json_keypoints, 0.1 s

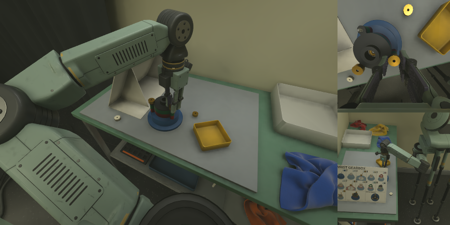R 589 127 131, 0 0 -100, -44 -90 0, 25. Base. Head 18 45. Camera 233 25 458, 67 22 -71, 31 -95 0
{"arm": {"points": [588.7, 127.0, 250.7, 598.8, 147.4, 130.8, 579.3, 107.3, 130.6]}, "base": [0.0, 0.0, 0.000], "head": [0.314, 0.786]}

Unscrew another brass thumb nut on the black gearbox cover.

{"arm": {"points": [587.9, 126.6, 250.7, 586.7, 147.3, 130.8, 589.5, 106.8, 130.6]}, "base": [0.0, 0.2, 0.000], "head": [0.313, 0.786]}
